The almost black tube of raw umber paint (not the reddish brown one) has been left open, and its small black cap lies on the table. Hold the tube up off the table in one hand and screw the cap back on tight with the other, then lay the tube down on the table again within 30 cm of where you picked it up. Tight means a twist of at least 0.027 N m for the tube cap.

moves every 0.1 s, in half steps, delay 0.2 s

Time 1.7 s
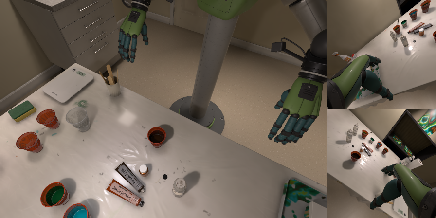C553 R478602396500600500454500411096t515488623i521606624m504606625r487607622l472604602e463593490 L583608319499600499545501589096t515512623i521394624m504394625r487393622l472396602e658600381

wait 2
Li501500500r500511501l500502501
Li502500500m501500500r500542494l502524507
Lm502500500r502564467l506554496
Lr503553448l507562468
Li501500500r502525452l504540454
hold
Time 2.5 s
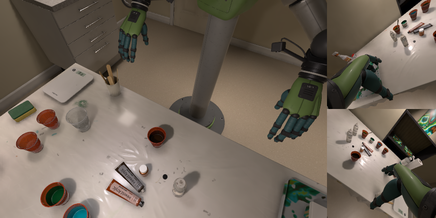C553 R478602396500600500454500411096t515488623i521606624m504606625r487607622l472604602e463593490 L583608319499600499545501589096t515512623i523395624m505394625r488448605l476435606e658600381

Ll500500483
Lr500500498
R496500510 L480508498498502498500
R488500526 L450518494496508498500l501500498
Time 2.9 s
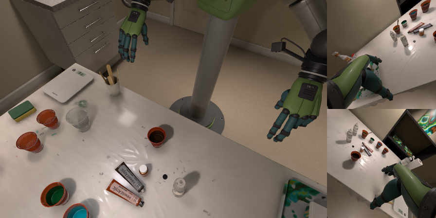C553 R478602396500600500454500411096t515488623i521606624m504606625r487607622l472604602e463593490 L583608319499600499545501589096t515512623i524395624m506394625r490460567l478461563e658600381

R476500546 L424528492496512496500r500500499
R468500562 L410534492496514494500
R466500566 L404536490494514496500
R470500560 L400536488492514496500
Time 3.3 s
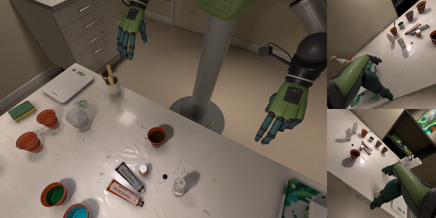C553 R475602402500600500454500411096t515488623i521606624m504606625r487607622l472604602e461594495 L574611318501600497550502587096t515512623i524395624m506394625r490460566l479461560e655598376

R478500546 L400536490492514496500
R484502534 L400538490492516496500
R490500520 L402538490494516496500
L400536490494514496500
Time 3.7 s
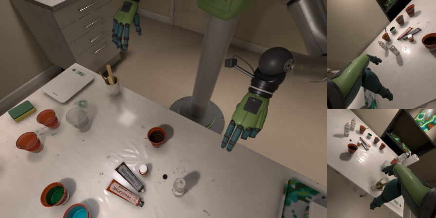C553 R469602415500600499454499411096t515488623i521606624m504606625r487607622l472604602e459594509 L552619316505600492559503581096t515512623i524395624m506394625r490460566l479461560e641599366

L400536490494514496500
L402538492492514496500
R500500500 L402538492492516496500
L400538490494516496500
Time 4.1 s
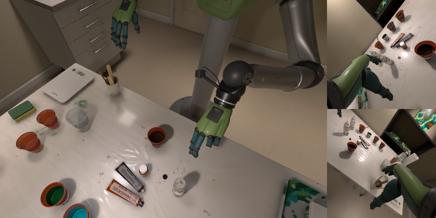C553 R468602417500600500454500411096t515488623i521606624m504606625r487607622l472604602e459594512 L530627313508599487568504573096t515512623i524395624m506394625r490460566l479461560e622605363

L400538490494514496500
L402538490492514496500
L400538490492516496500
L400538490494516496500
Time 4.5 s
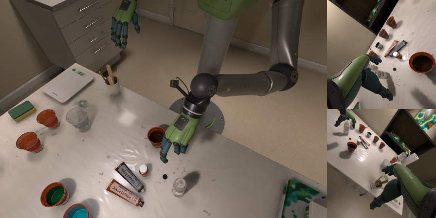C553 R468602417500600500454500411096t515488623i521606624m504606625r487607622l472604602e459594512 L509635311510598482576504565096t515512623i524395624m506394625r490460566l479461560e602607363

L402538492494514496500
L402538492492514496500
L410542492494512498500
L428548494496508498500
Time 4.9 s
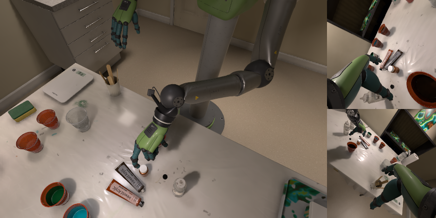C553 R468602417500600500454500411096t515488623i521606624m504606625r487607622l472604602e459594512 L485644309512596475584504555096t515512623i524395624m506394625r490460566l479461560e575603366

L452546496498504500500
L468538498
L484524500
hold
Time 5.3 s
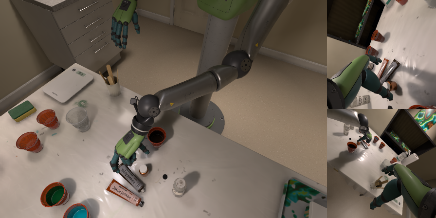C553 R468602417500600500454500411096t515488623i521606624m504606625r487607622l472604602e459594512 L471652307513595472586503550096t515512623i524395624m506394625r490460566l479461560e562598370

L500504500
hold
hold
L498508502492504498500
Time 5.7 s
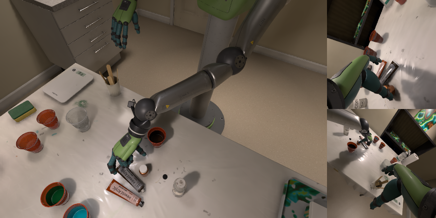C553 R468602417500600500454500411096t515488623i521606624m504606625r487607622l472604602e459594512 L469655307512595471586504550096t515512623i524395624m506394625r490460566l479461560e559597372

L496520500482508492500
L494528500474512488500
L492530498470514488500
L494536500472512490500
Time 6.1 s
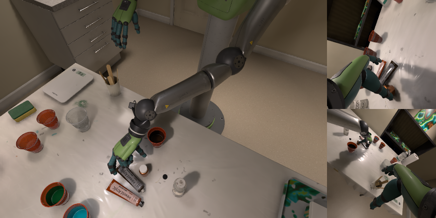C553 R468602417500600500454500411096t515488623i521606624m504606625r487607622l472604602e459594512 L469658307514593465588505547096t515512623i524395624m506394625r490460566l479461560e558597373

L494538500478510492500
L496538498484506494500
L500530500
L502518502
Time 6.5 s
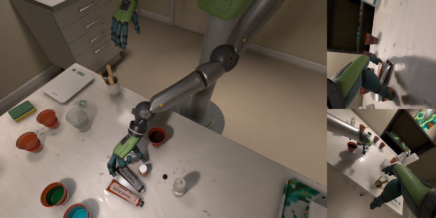C553 R468602417500600500454500411096t515488623i521606624m504606625r487607622l472604602e459594512 L468665306517583446592506538096t515512623i524395624m506394625r490460566l479461560e553597378

L502508500
hold
hold
Lt500499500
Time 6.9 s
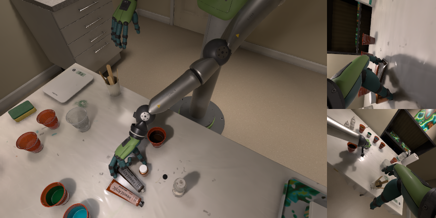C553 R468602417500600500454500411096t515488623i521606624m504606625r487607622l472604602e459594512 L468669306517581443593507537096t515512623i524395624m506394625r490460566l479461560e548595381

L500504500
hold
Lt502499500
Lt502499501
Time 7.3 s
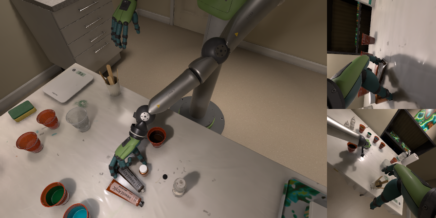C553 R468602417500600500454500411096t515488623i521606624m504606625r487607622l472604602e459594512 L468669306517581443593507537096t514512623i524395624m506394625r490460566l479461560e547594382

Lt503499501
Lt504499501
hold
Lt502497501i500506501m500503500
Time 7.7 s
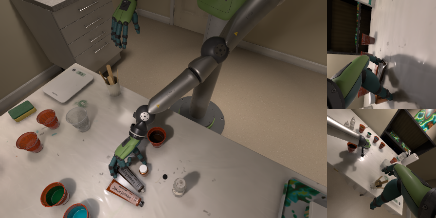C553 R468602417500600500454500411096t515488623i521606624m504606625r487607622l472604602e459594512 L468669306517581443593506537096t514512623i523395624m506394625r490460566l479461560e546593382

L500500500500500500500t501495501i500508501m500505500
Li500508501
L502500498t500495501i501506500m500505500
Lt500492501i501506500m500505500
Li501506500m500505500
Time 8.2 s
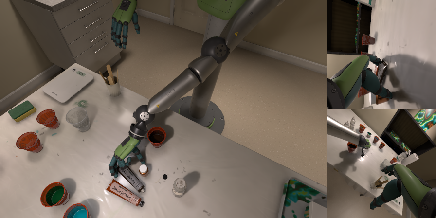C553 R468602418500600500454500411096t515488623i521606624m504606625r487607622l472604602e459594512 L467669306517581443593506537094t515509624i523401625m506398625r490460566l479461560e547594382

Lt501494500i500507500m500505500
Lt501495500i500507501m500505500
Lt501495500i500508501m501505500
L500502500t501494500i501507500m501505500
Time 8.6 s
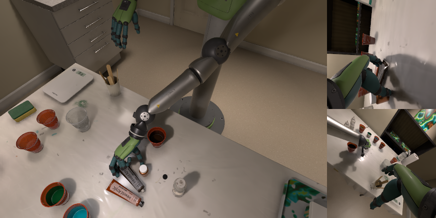C553 R468602417500600500454500411096t515488623i521606624m504606625r487607622l472604602e459594512 L468669306517581443593507537080t514502624i523407625m506405625r490460566l479461560e547594381

L502502500t501494500m500505500
Lt501494500i501505500m500505500
L502502500t501494500i500507500m500505500
Lt500494500m500505500
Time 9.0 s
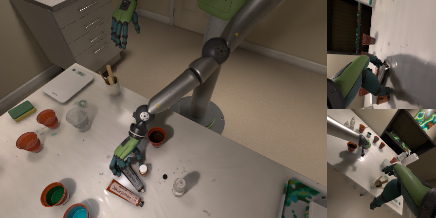C553 R468602417500600500454500411096t515488623i521606624m504606625r487607622l472604602e459594512 L467669306517581443593507537068t515495624i524412625m506411625r490460566l479461560e548594381

Lt500494500m500505500
Lt500495500i501506500m500505500
Lt500495500m500505500
L502500502t500496500i501506500m500505500
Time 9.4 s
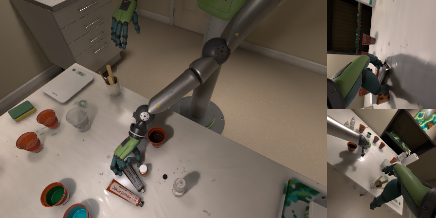C553 R468602417500600500454500411096t515488623i521606624m504606625r487607622l472604602e459594512 L467669306517581443593507537057t515489624i523417625m506417625r490460566l479461560e547594381

Lt500496500m500505500
L502502500t500496500i500505500m500505500
Lt500496500m500505500
Lt500496500i500505500m500505500
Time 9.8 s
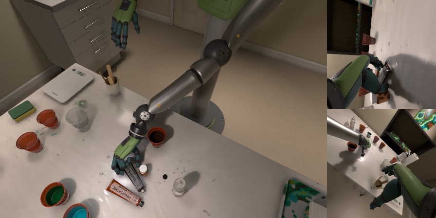C553 R468602417500600500454500411096t515488623i521606624m504606625r487607622l472604602e459594512 L467668306517581443593507537046t515484624i524421625m506424625r490460566l479461560e548595381

Lt500497500m500505500
Lt500496500i500504500m500505500
Li500504500m500505500
Lt500496500i500504500m500505500
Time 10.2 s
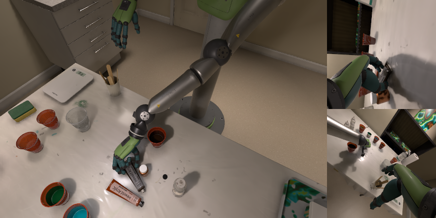C553 R468602417500600500454500411096t515488623i521606624m504606625r487607622l472604602e459594512 L467668306517581443593507537038t515480624i523424625m506430625r490460566l479461560e548595381

Lt500501500i500499500m500505500
Lm500505500
Lt501497500i500501500m500502499
Lt501491499i500504500m500502499r500500498l500499498
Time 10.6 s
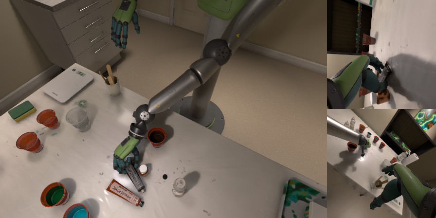C553 R468602417500600500454500411096t515488623i521606624m504606625r487607622l472604602e459594512 L467668306517581443593507537035t515480624i523425625m506434626r490460566l479461560e548595381

Lt501486498i500506500m500503498r500500497l501500497
Lm500505498l501500497
Li500507499m500508497r500500497l501499497
L500502502t501489498r500500497l501499497
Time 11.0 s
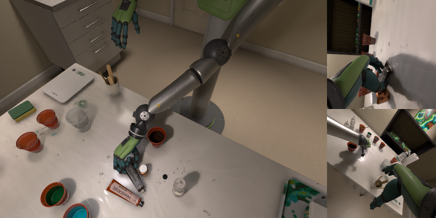C553 R468602418500600500454500411096t515488623i521606624m504606625r487607622l472604602e459594512 L467668306517581443593507537033t515477624i523425625m506433626r490460564l479461558e548595381

L494502516
L484502532m499508497r500500497l500500498
L476500544
L472500550i500505499r500499497l500500498
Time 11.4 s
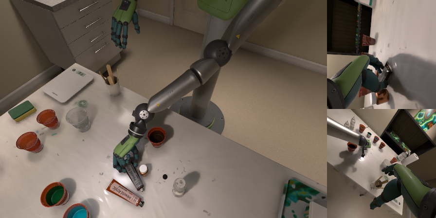C553 R468602417500600500454500411096t515488623i521606624m504606625r487607622l472604602e459594512 L466668308517581443593507537032t515477624i523427625m507433626r490460561l479460554e549596381

L474500552500498500500
L478500554500494500500t501489498r500499498l500499498
L488500554500488500500t501488497r500499499
L496500554500482500500t501490498i500504500m500507498r500499499
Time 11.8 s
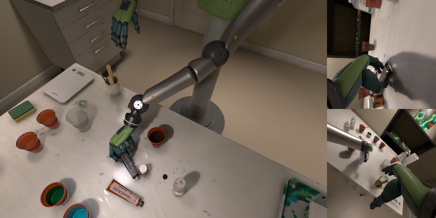C553 R468602417500600500454500411096t515488623i521606624m504606625r487607622l472604602e459594512 L461668320518581444592507539032t515478625i523427625m506434626r490459557l479460552e548599385

L502498554500478500500t501491498m500506498r500499499l500499499e492508518
L502500554500476498500t501490498r499499499e488500516
L502500554500476498500t501489498i500505499m500507497r499499499e482496520
L502500556500476500500t501488498r500499499e478494524
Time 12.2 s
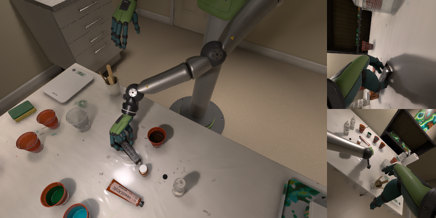C553 R468602417500600500454500411096t515488623i521606624m504606625r487607622l472604602e459594512 L461668331525581447586507551033t515478624i524426626m506434626r490458556l478459551e548602388

L504500554500476500500e476490526
L504500554500476498500r500499500e472488528
L504498554500476498500i499505499e468484534
L502498554502476498500e468482536
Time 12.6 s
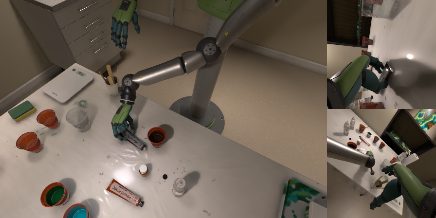C553 R468602417500600500454500411096t515488623i521606624m504606625r487607622l472604602e459594512 L462668344536581453573507567032t515477624i524427625m506434626r490457556l478458551e543600395

L502500544502480500500e470480534
L500498534500486500500t502489497i500504499e474482530
L502498520500492498500t502490498
Lt502491499i500503500m500506498
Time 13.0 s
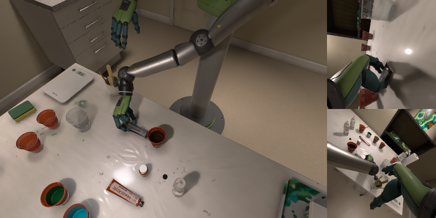C553 R468602417500600500454500411096t515488623i521606624m504606625r487607622l472604602e459594512 L463668354542581459563506578032t515478625i523427625m506434626r490457556l478458551e537596402

Lt501491499
L500500500500500500500
Lt500493499i499503500m500504499
Lt500498500i500501500m500502500
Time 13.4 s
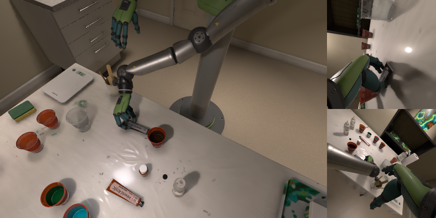C553 R468602417500600500454500411096t515488623i521606624m504606625r487607622l472604602e459594512 L463668355543581460562506578033t516478625i524426626m507434626r490457556l478458551e537596403

Lt500501500i500499500m500499500
Lt500502500
Lt500502500i500498500m500497500
Lt500503500i500497500m500497500
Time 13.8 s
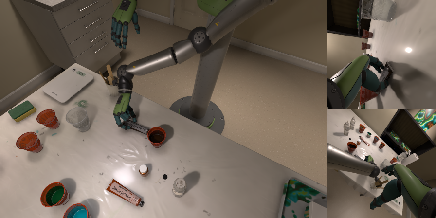C553 R468602417500600500454500411096t515488623i521606624m504606625r487607622l472604602e459594512 L463668355543581460562506578035t516479625i524425626m507433626r490457556l478458551e537596403

Lt500505500i500494500m500492500r500501501l500501501
Lt500505499m500489499r500501502
Lm500491499r500502506l500501504
Li500501500r500501504l501501503
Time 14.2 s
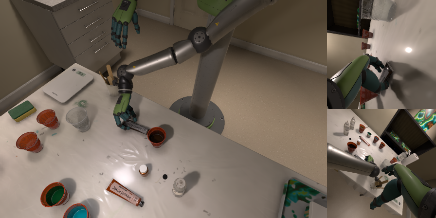C553 R468602417500600500454500411096t515488623i521606624m504606625r487607622l472604602e459594512 L463668355543581460562506578046t515484625i524420626m507426626r490458557l478459551e537596403

Lr500501507l501501506
hold
Lr500501504l500501504
Lr500500502l500500502
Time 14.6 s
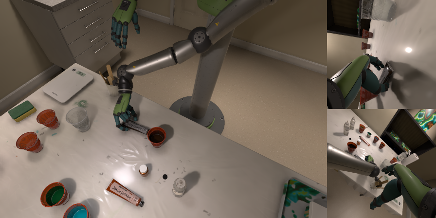C553 R468602417500600500454500411096t515488623i521606624m504606625r487607622l472604602e459594512 L463668355543581460562506578049t515485624i524421626m507421625r490459563l478460556e537596403

hold
Ll501500501
Rr500499500
Ri501500500m501500500r500480501l501492504
Ri502500500m502500500r501448487l503463506
Rr502436457l507439486
Ri502500500r502456447l507444457
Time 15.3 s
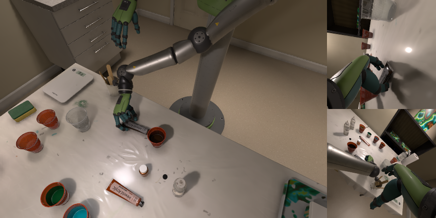C553 R468602417500600500454500411096t515488623i521606624m504606625r487602622l472603603e459594512 L463668355543581460562506578049t515485624i524421626m507421625r490459566l479461559e537596403

Rr502484459l505472452
Rr501498485l501496470
Rr500500498l500501493
Rt500502501i500494501m500497500r500500497l500500498 L498496500
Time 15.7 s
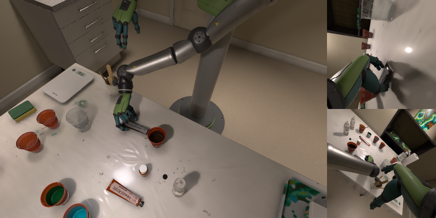C553 R468602417500600500454500411096t515488623i524605624m506606625r490540572l480538570e459594512 L463668355543581460562506578049t515485624i524421626m507421625r490459566l479461559e537596403

Rt500508501i500489501m500492500l500500498 L498472498e510498470
Rt500511501i500486501m500488500 L498446498e522492442
Rt500512501i500488500m500488500 L500426498e520478428
Rt500512500i500489500m500488500 L500420500e514464434
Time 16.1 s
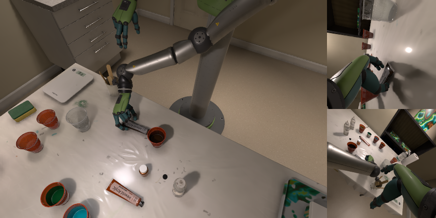C553 R468602417500600500454500411091t515493624i524597626m506601625r490540567l479539560e459594512 L463664355543581459562506578049t516485624i524421626m507421625r490459566l479461559e539596396

Rt500512500i500489500m500488500 L502444500e506470458
Rt500512500i500490500m501488500
Rt500511500i500496500m501490500 L500496500
Rt500504500i500496500m500495500
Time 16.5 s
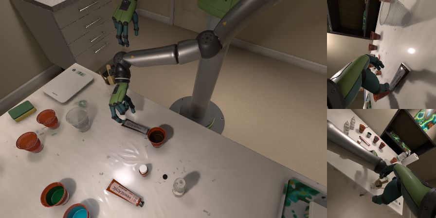C553 R468602417500600500454500411066t515506624i524584626m506588625r490540566l479539559e459594512 L463651355543581459562506578049t516485624i524421626m507421625r490459566l479461559e541591387

Rt500503500i500498500m500497500
Rt500502500m500498500
Rt500501500 L500498498t499497500i500503499m499503500
Rt500506499i500497499m500497499 L508484490506508504500t499495500i500505499m499505500
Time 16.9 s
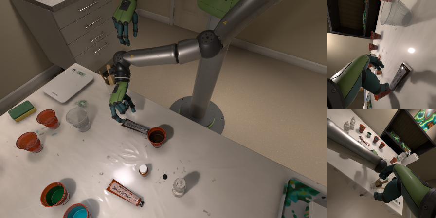C553 R468602417500600500454500411049t515514624i524578626m506578625r490540566l479539559e459594512 L463651355543581460562506578049t516485624i524421626m507421625r490459566l479461559e541590387

Rt500501500i500500499m499500500 L518468480512516506500i500505500m500505500
Ri500501500m500501500 L528456468516520508500t500496500i500504500m500505500
R500502496 L532450464518524510500t500497500i500504500m500504500
R502518476 L542452452520524510500t500499500i500501500m500501500
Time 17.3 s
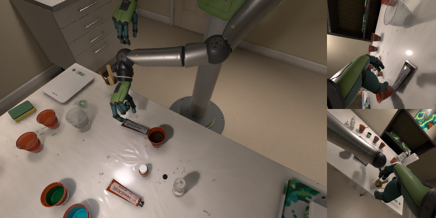C553 R468602417500600500454500411044t515517624i524577625m506577625r490540566l479539559e459594512 L466645351536585462569503572039t515481624i524426625m506426625r490459566l479461559e550590374

R504536452500500498500 L552460438520524510500t501495500i500502500m500502500r500500499l500500499e596480420
R506552434 L556472428518522508500t500501500i500499500m500499500r500501500l500500501e596478432
R506560424498500498500 L560480424516518508500t500497500i500502500m500502500l500500499e594482446
R508562420 L562486420514516508500t500500501i500501500m500501500l500500501e592484456
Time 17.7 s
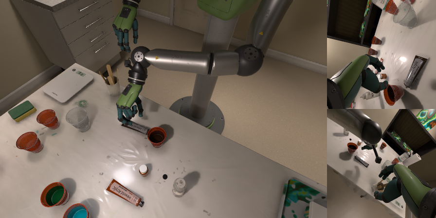C553 R469609408501600500454500411046t515517624i524578625m506578625r490540566l479539559e461597506 L476636339523592468581500558034t515477624i524428625m506428625r490460566l479461559e570586358

R508562418496502498500 L562488418514518508500t500496500m500502500l500500499e588482464
R508562418 L560486422514518506500t500501500m500499500l500500501e582480470
R508564418 L562484420514518506500t500501500m500499500e578478476
R508562416496500500500 L562486420514518508500e570476480
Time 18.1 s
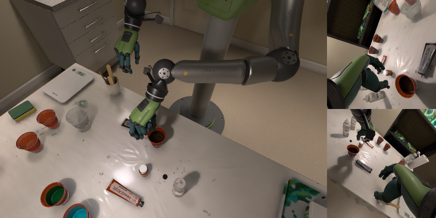C553 R470621393503600498454500411046t515517624i524578625m506578625r490540566l479539559e465600497 L487634324516595474588499548032t515476624i524429625m506430625r490460566l479461559e585583351

R506560418496500498500 L560488422514516508500
R506562418 L556486426512516508500
R506562418496502500500 L552488434510514506500
R506562418 L540490450508512504500
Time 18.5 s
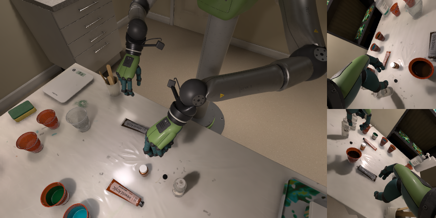C553 R471637372505600497454500411046t515517624i524578625m506578625r490540566l479539559e475603479 L502630305507598484594499534034t515478625i524429625m506429625r490460566l478461560e602577346

R506564420496500498500e544486430 L528492464506508504500
R508560430e532474436 L514498480504504502500
R504556446e524468444
R500544462e518470456
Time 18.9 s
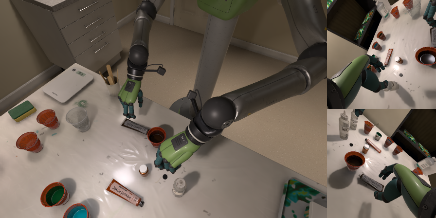C553 R473651355506600496454499411046t515517624i524578625m506578625r490540566l479539559e484600464 L508629297503599488596500528034t515478625i524429625m506429625r490460566l478461560e606576345

R498528478e512478472
R498514490e506488486
hold
hold
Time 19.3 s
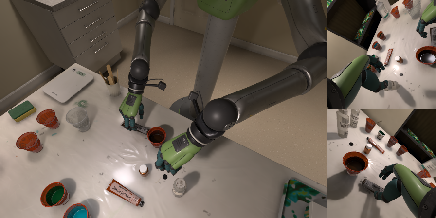C553 R473658350506600496454499411046t515517624i524578625m506578625r490540566l479539559e486595458 L508629297503599488596500528034t515478625i524429625m506429625r490460566l478461560e605576345

hold
R498518502e500498498
R496536504t500501500i500499500m500499500e502496494
R496540504e506494492
R498538502e508496490
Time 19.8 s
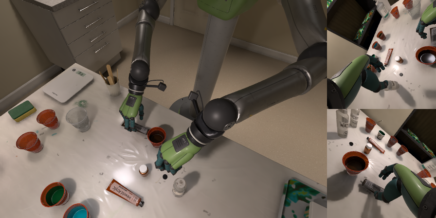C553 R473659350506600495454498411046t515517624i524578625m506578625r490540566l479539559e487595457 L508629297503599488596500528034t515478625i524429625m506429625r490460566l478461560e605576345

R500532502i500499500e512496490
R500524500e510498492
hold
R500504500
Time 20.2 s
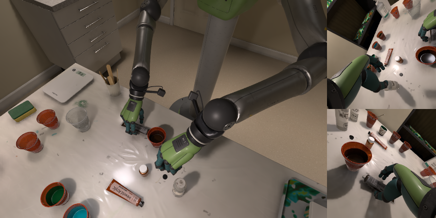C553 R473668350506600495454498411045t515517624i524577625m506577625r490540566l479539559e488594455 L508629297503599488596500528034t515478625i524429625m506429625r490460566l478461560e605576345

hold
hold
R500502500
R500504500
hold
